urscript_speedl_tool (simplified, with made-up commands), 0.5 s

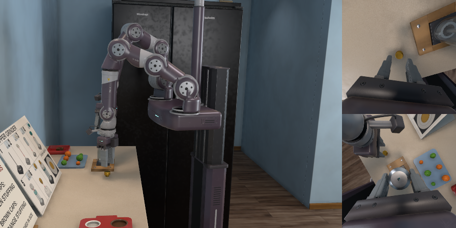R -304 394 1690, -9 92 -38, -98 0 21, 57. L -261 511 1559, 0 100 0, 42 0 91, 40. Base. Camera 1456, 1 18 98, 100 -4 0

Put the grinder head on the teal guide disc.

right: speedl(in_tool([-0.007, -0.002, 0.017, 0.00, 0.00, 0.00]), a=5)
right: rq_move(135)
left: speedl(in_tool([0.001, 0.001, 0.015, 0.00, 0.00, 0.00]), a=5)
left: rq_move(147)
set_base([0.000, 0.000, 0.000])
